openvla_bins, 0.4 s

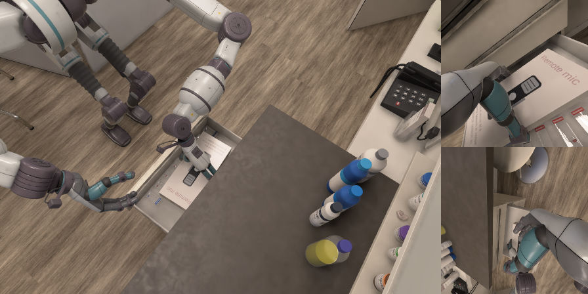R -269 122 895, 89 -23 39, -11 72 68, 84, tips 21 6 153, 30 110 154, 6 110 154. L -97 95 1260, -8 40 91, -81 -56 17, 119, tips 23 24 145, 30 -140 146, 6 -138 150. Camera 1773, 6 -43 -90

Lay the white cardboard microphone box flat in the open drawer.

128 128 128 128 128 128 182 128 128 128 128 128 128 128 128 128 133 139 141 128 128 128 255 128 128 128 128 128 128 128 128 128
